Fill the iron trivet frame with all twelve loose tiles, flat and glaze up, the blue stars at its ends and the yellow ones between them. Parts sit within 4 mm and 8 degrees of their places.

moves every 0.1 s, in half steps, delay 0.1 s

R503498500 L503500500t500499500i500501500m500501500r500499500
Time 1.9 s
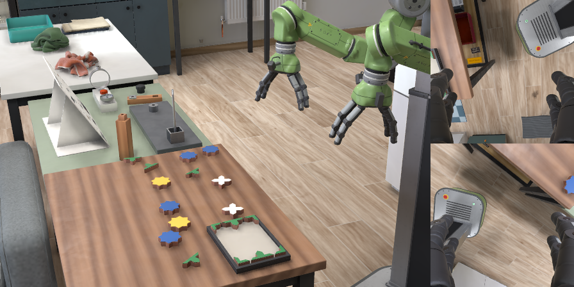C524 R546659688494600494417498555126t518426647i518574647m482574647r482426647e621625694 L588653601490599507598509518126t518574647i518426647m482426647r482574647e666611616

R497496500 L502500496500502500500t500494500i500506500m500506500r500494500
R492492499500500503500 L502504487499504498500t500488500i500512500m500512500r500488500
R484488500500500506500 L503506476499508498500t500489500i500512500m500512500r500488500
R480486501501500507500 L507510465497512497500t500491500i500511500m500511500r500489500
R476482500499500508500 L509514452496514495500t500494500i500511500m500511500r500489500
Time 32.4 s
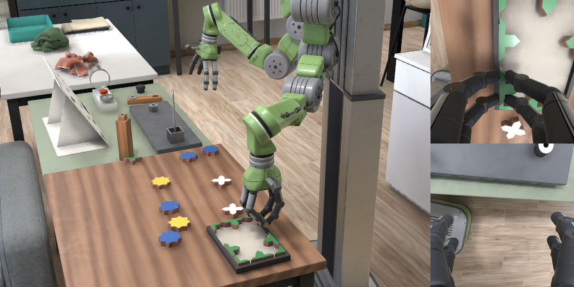C524 R482678805480598506459486590126t518426647i518574647m482574647r482426647e553654769 L524698581500600500406500465003t518509646i518491646m482491646r482509646e556641651

L501500502
hold
hold
L500502500
L500506500
L501510502
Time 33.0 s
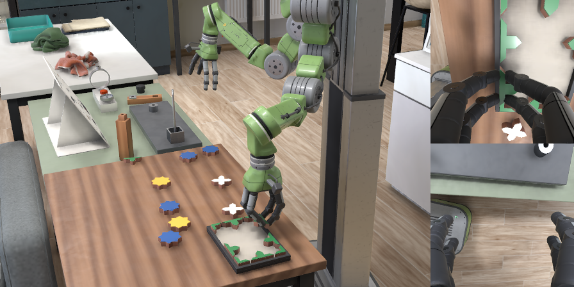C524 R482678806480598506459486590126t518426647i518574647m482574647r482426647e553654769 L524698581501600500406501465003t518509646i518491646m482491646r482509646e556641651

L501512502
L501514502
L501512502t500492497i500512495m500512495r500487495
L501508502t500497499i500504499m500504499r500496499
L501504502t500501500i500499500m500499500r500501500
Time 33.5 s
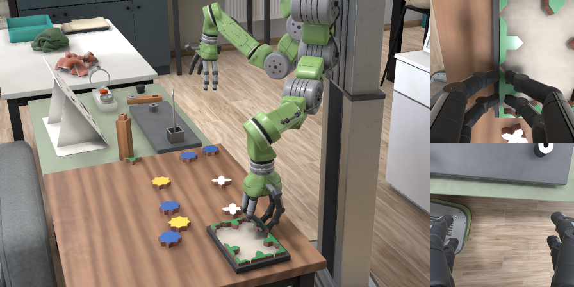C524 R482679806480598506459486590126t518426647i518574647m482574647r482426647e553654769 L524702581501600500406501465003t518509646i518491646m482491646r482509646e556643651

L501502502t500501500i500499500m500499500
Lt500502499i500498499m500499499r500502499
Lt500502499i500498499m500498499r500502499
Lt500504500i500496500m500496500r500504500
hold
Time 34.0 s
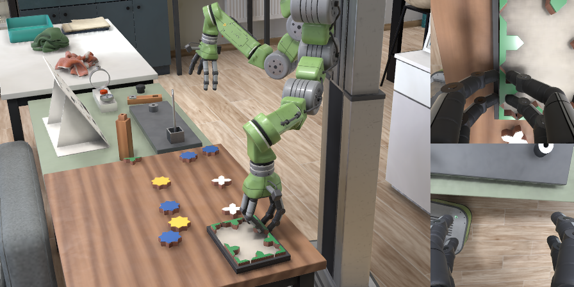C524 R482679806480598506459486590126t518426647i518574647m482574647r482426647e553654769 L523703581501600500406501465008t518512645i518488645m482488646r482512646e556643651

Lt500503501i500497501m500496501r500503501
Lt500502501i500497501r500503501
Lm500498500
Lt500501500
Lt500501500m500499500
L501500502
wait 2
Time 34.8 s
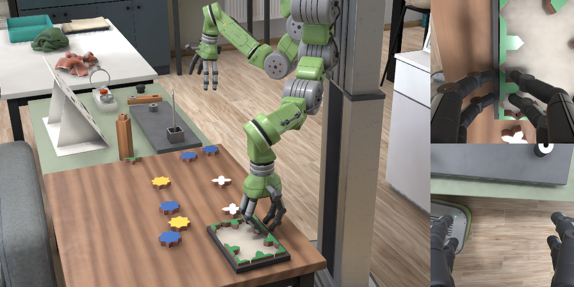C524 R482679806480598506459486590126t518426647i518574647m482574647r482426647e553654769 L524703581501600500406501465018t518517646i518483647m482483646r482517647e556643651

L501498502
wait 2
L501488502
L500476503
L485468507500506503500
L466466513501512502500
L445470521500520500500
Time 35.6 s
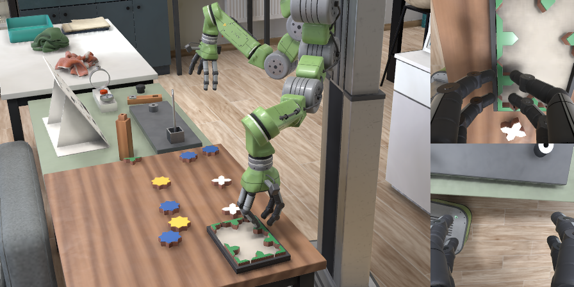C524 R482678805480598506459486590126t518426647i518574647m482574647r482426647e553654769 L521698582500600500405500468018t518517646i518483647m482483646r482517647e556642651

L425476530500528500500
L410482543500534500500e473484502
L403484552500536500500
L402488558501536502500
L406490563501536502500
